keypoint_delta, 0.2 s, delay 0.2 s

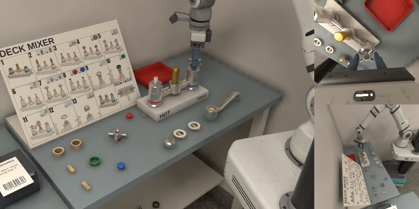R 160 581 1136, 0 100 -1, 9 1 100, 46. Camera 725, 2 57 82, 100 -4 0

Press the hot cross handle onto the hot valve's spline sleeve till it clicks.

R492475442492500501508500498
